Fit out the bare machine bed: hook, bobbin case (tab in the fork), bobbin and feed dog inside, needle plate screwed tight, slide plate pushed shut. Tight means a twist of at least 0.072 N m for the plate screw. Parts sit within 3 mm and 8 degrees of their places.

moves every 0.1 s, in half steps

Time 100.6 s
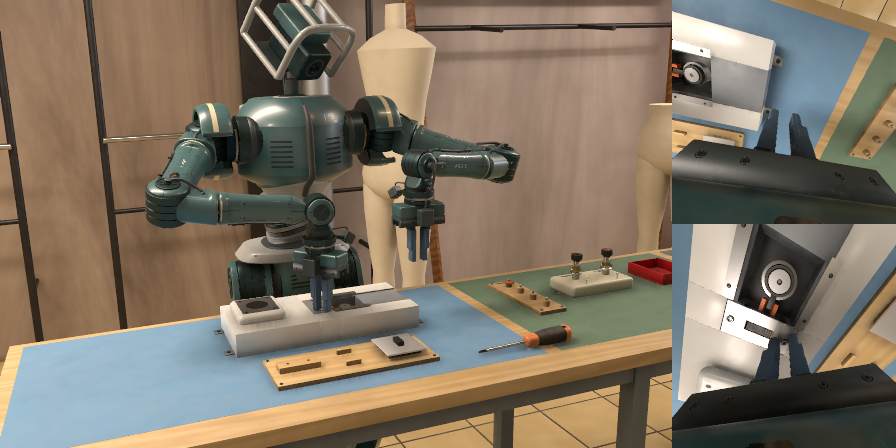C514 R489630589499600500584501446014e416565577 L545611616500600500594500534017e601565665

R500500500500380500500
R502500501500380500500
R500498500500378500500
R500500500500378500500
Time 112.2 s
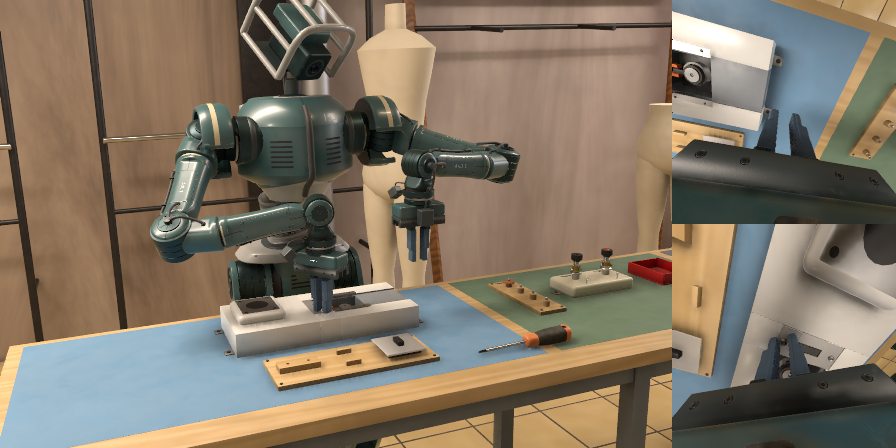C514 R489631589499600500413499549014e415585586 L545611616500600500594500534017e601565665

R500500500500376500500
R500500500500376500500
R500500500500376500500
R500500500500374500500
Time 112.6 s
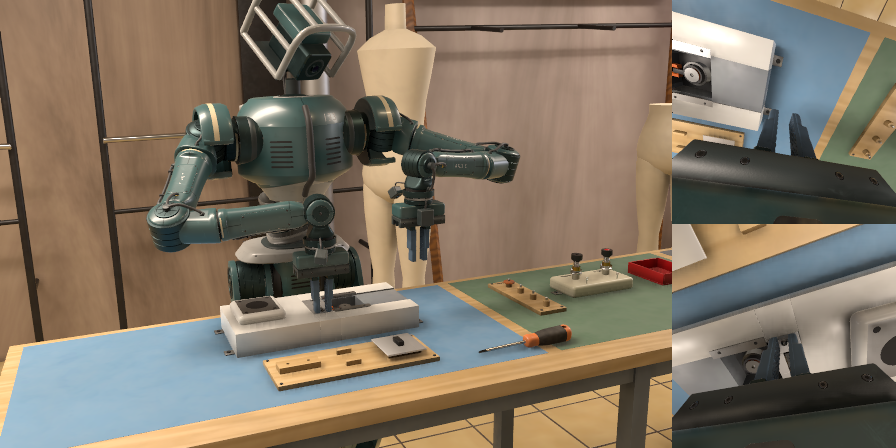C514 R489631589499600500407499462014e415579583 L545611616500600500594500534017e601565665

R500500500500376500500
R500500500500376500500
R500500500500376500500
R500500500500374500500
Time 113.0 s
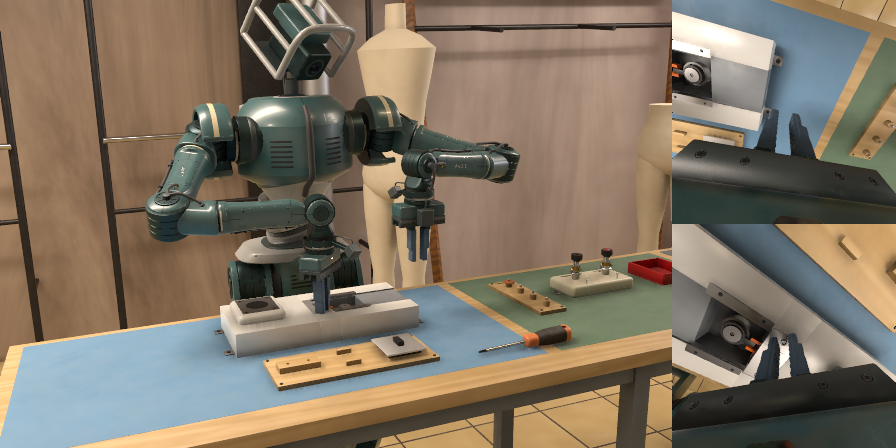C514 R489631589499600500472500404014e415573580 L545611616500600500594500534017e601565665

R500500500500374500500
R500500500500376500500
R500500500500376500500
R500500500500376500500
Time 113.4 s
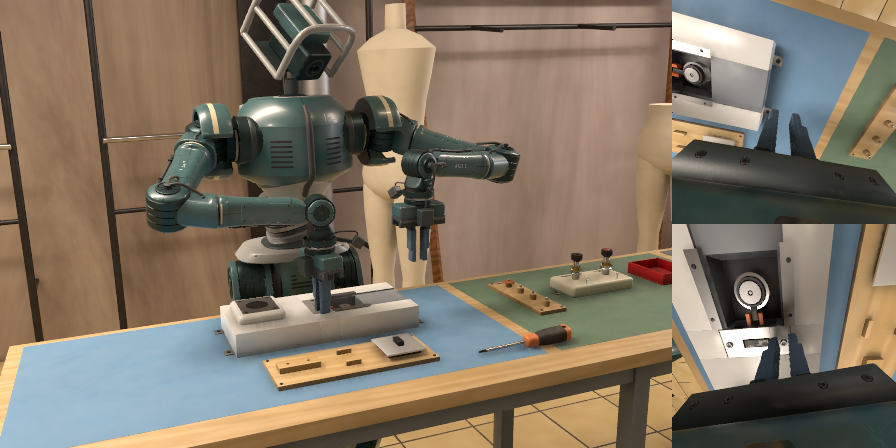C514 R489631589499600500558501418014e415568578 L545611616500600500594500534017e601565665

R499500502500376500500
R499500502500376500500
R500500500500374500500
R502500501500374500500
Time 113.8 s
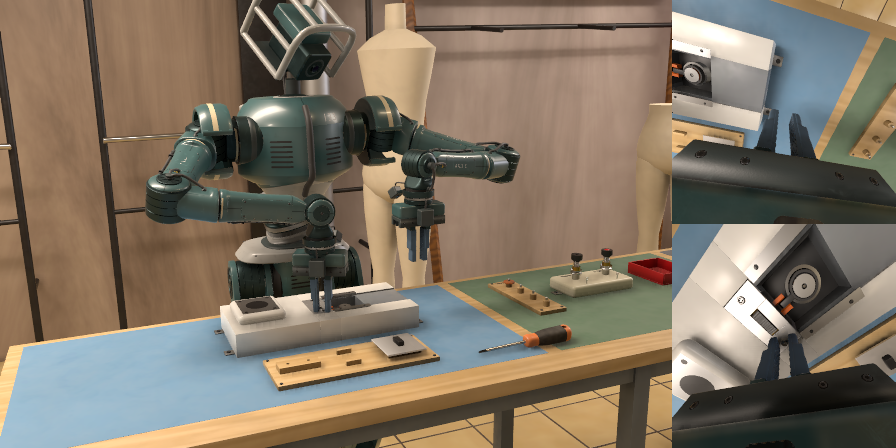C514 R489631589499600500600501495014e416563577 L545611616500600500594500534017e601565665

R501500498500376500500
R500500500500376500500
R498500499500376500500
R499500502500374500500
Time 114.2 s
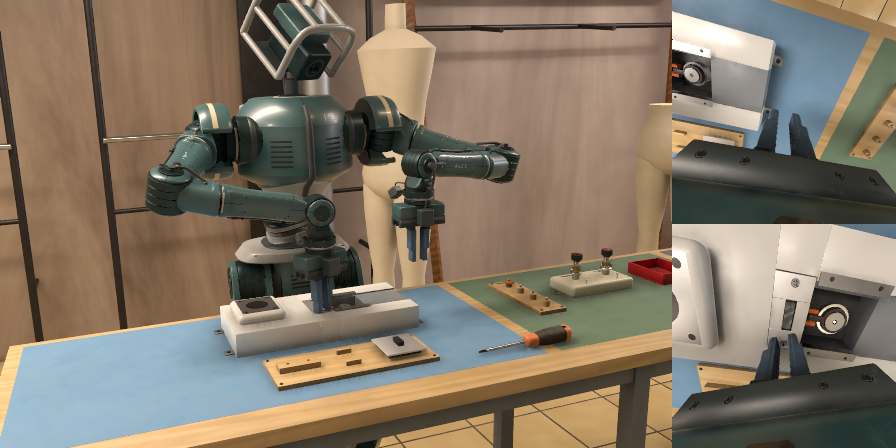C514 R489631589499600500567500575014e417559576 L545611616500600500594500534017e601565665

R501500498500384500486
R500502500500426500500
R500500500500470500500
hold
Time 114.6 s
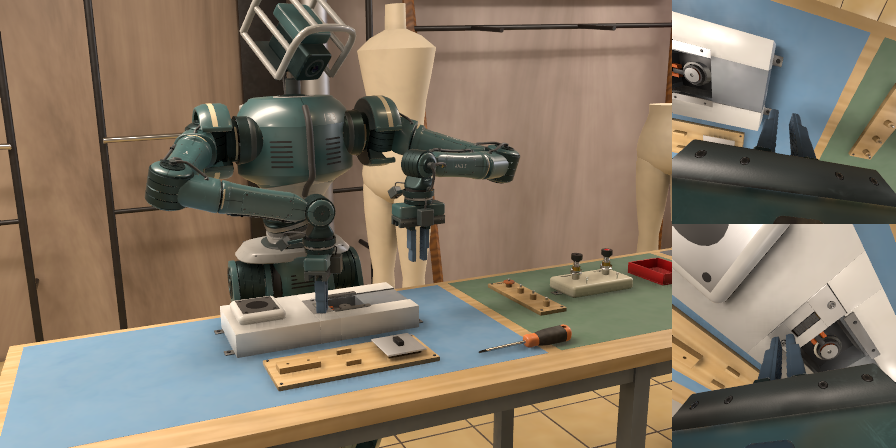C514 R489631589499600500517500599008e418557575 L545611616500600500594500534017e601565665

R502500501500508500500
R502500501500552500500
R502500501500596500500e497508501
R502500501500620500500
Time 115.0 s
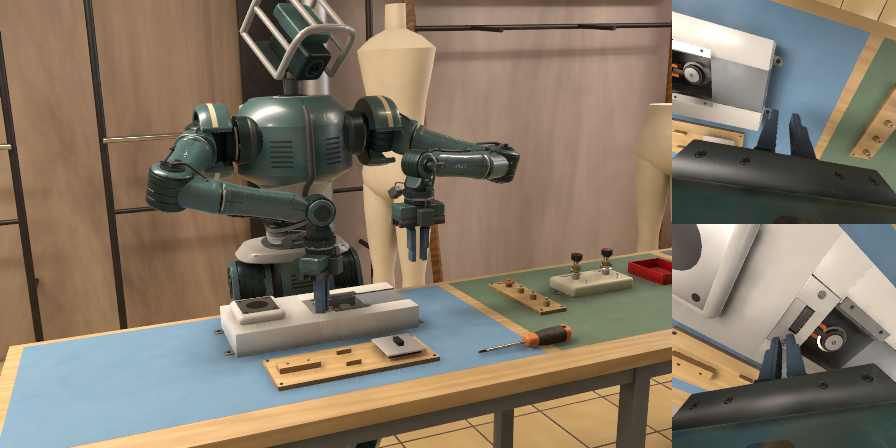C514 R489631589499600500539500592008e418558576 L545611616500600500594500534017e601565665

R502500501500626500500
R502500501501624498500
R500500500501626498500
R500500500500626500500
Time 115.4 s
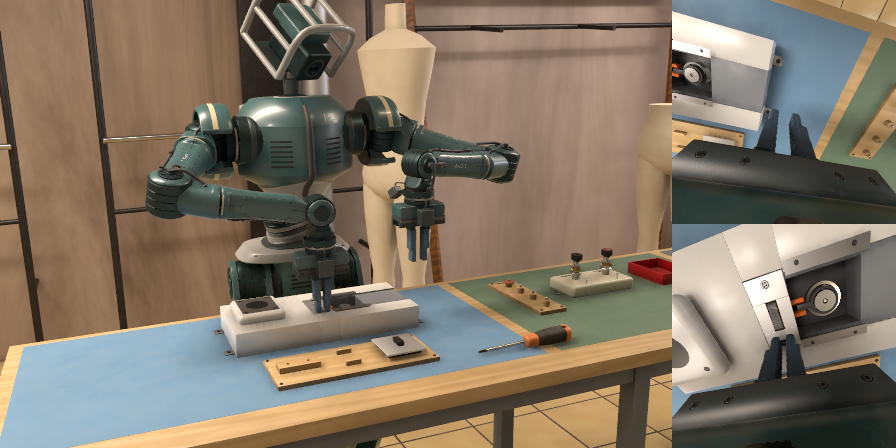C514 R489631589499600500599501516008e416562576 L545611616500600500594500534017e601565665

R500500500500624500500
R500502500500624500500
R500502500500626500500
R500502500500626500500
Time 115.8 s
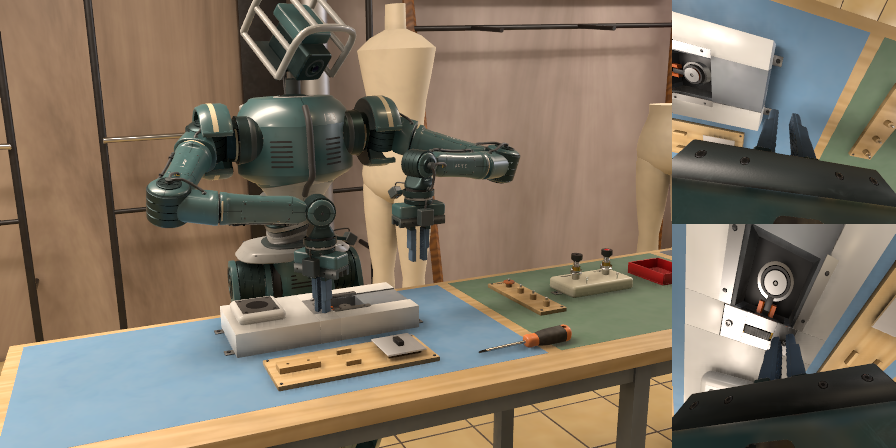C514 R489631589499600500574501433008e416566578 L545611616500600500594500534017e601565665

R500502500500624500500
R500502500500626500500
R498502499500626500500
R498502499500624500500
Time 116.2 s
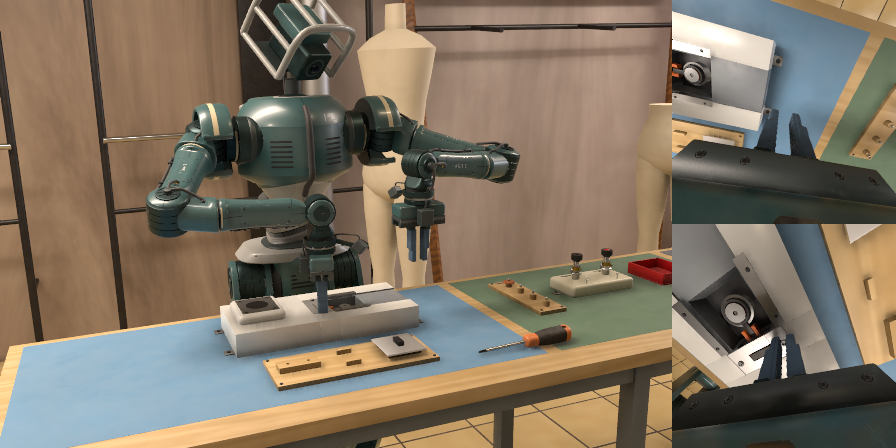C514 R489631589499600500493500400008e415572579 L545611616500600500594500534017e601565665

R498502499500624500500
R500502500500624500500
R500502500500626500500
R499502502500626500500
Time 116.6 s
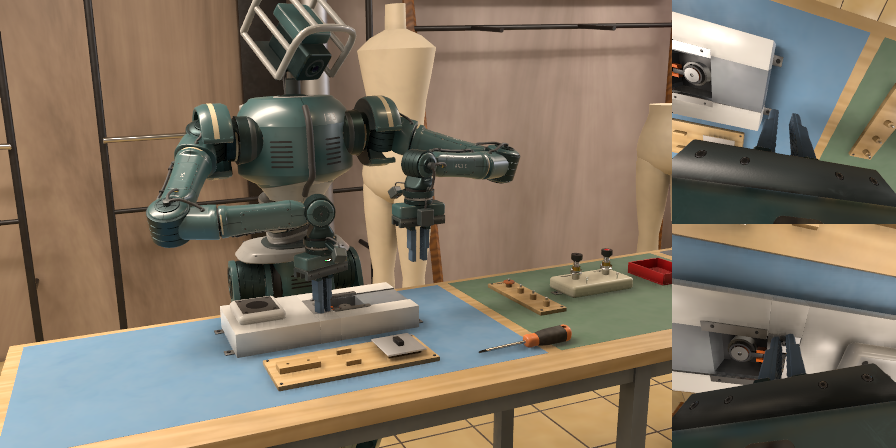C514 R489631589499600500418499443008e415577582 L545611616500600500594500534017e601565665

R499502502500624500500
R500502500500624500500
R500502500500624500500
R500502500500626500500e501526515
